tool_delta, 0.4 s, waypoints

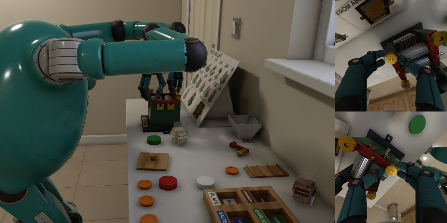R -49 331 1176, 2 100 3, -71 3 -71, 27, tips 0 -23 146, 12 21 146, -12 21 146. L 32 331 1288, -2 100 -3, -37 -4 -93, 28, tips 0 24 145, 12 -21 147, -12 -22 146. Base. Camera 1284, 1 32 95, 100 -2 0

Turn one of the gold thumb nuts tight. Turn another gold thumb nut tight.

R500500499500500428492t500505500i500496501m500497501 L499500499500500428491t500496500i500504500m500503501
